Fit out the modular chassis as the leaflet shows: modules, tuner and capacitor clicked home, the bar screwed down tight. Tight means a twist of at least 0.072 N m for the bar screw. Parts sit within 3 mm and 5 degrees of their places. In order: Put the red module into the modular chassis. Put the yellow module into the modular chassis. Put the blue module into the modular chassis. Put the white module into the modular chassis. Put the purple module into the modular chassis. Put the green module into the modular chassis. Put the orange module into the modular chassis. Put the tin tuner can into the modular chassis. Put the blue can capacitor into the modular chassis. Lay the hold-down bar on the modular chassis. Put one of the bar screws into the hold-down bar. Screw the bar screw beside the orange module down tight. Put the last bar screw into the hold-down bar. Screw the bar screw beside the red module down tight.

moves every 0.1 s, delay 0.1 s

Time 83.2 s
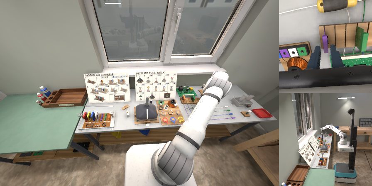C546 R659673406506600500400506500021e598584340

R501514501
R502511501
hold
R500502499
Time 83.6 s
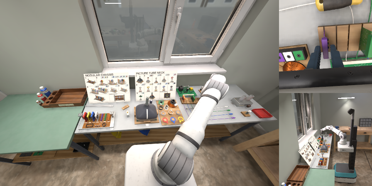C546 R659679406506600500400506500021e598588340

hold
hold
R501500500500500500479
hold
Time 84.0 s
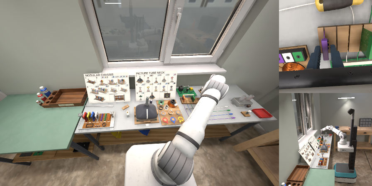C546 R659679406506600500400506500021e598587340

hold
hold
hold
hold
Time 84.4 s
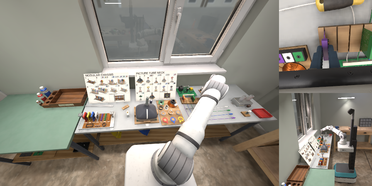C546 R660679406506600500400506500011e599588340

hold
R501499500500500502500
R502498500500500505500
R502496500500500505500
R501493500500500503500
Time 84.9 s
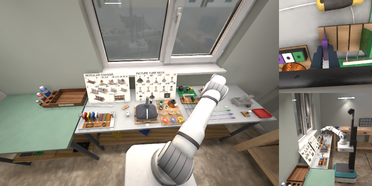C546 R660679406501600500400501500011e600591340

R500487500
R500483500
R500487500
hold
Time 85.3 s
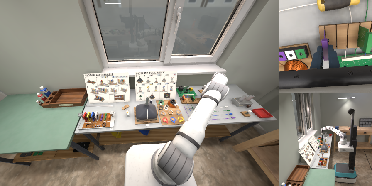C546 R660673406500600500400500500011e600589340

hold
hold
R499485499
R498468499500499500500
R493449498503496498500
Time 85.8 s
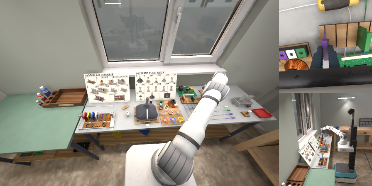C546 R660670406500600500400500500011e599585339

R485443496505493495500
R476445495509490491500
R469454494512489488500
R463458492515488486500
